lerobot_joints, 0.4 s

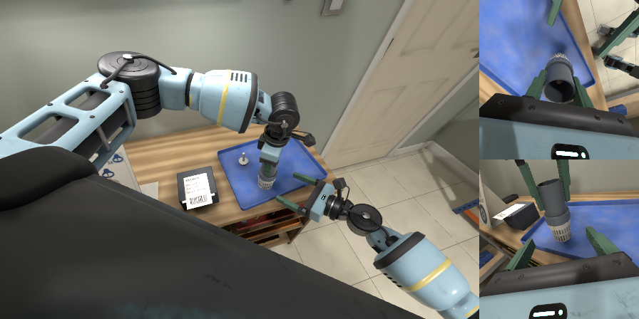R joints 52 35 -63 95 -65 23 -73, 470 -2 74, 26 93 -24, 96 -27 0, 100. L joints 107 21 -104 90 -91 77 -22, 494 75 118, 0 1 -100, -100 2 0, 48. Torso joints 471. Base. Head 23 52. Camera 139 30 584, 57 24 -78, 39 -92 0
{"right_j1.pos": 51.9, "right_j2.pos": 35.1, "right_j3.pos": -63.4, "right_j4.pos": 95.3, "right_j5.pos": -65.2, "right_j6.pos": 23.3, "right_j7.pos": -72.9, "right_grip.pos": 91, "left_j1.pos": 107.1, "left_j2.pos": 20.5, "left_j3.pos": -103.5, "left_j4.pos": 89.8, "left_j5.pos": -90.9, "left_j6.pos": 76.8, "left_j7.pos": -21.7, "left_grip.pos": 44, "t1.pos": 471.4, "forward.pos": 0.0, "left.pos": 0.0, "turn_left.pos": 0.0, "pan.pos": 22.9, "tilt.pos": 51.6}

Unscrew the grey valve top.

{"right_j1.pos": 52.0, "right_j2.pos": 34.4, "right_j3.pos": -63.6, "right_j4.pos": 94.6, "right_j5.pos": -65.3, "right_j6.pos": 23.2, "right_j7.pos": -72.9, "right_grip.pos": 91, "left_j1.pos": 106.8, "left_j2.pos": 20.4, "left_j3.pos": -103.7, "left_j4.pos": 89.6, "left_j5.pos": -91.2, "left_j6.pos": 76.6, "left_j7.pos": -21.5, "left_grip.pos": 34, "t1.pos": 471.5, "forward.pos": 0.0, "left.pos": -0.3, "turn_left.pos": 0.0, "pan.pos": 22.9, "tilt.pos": 51.5}
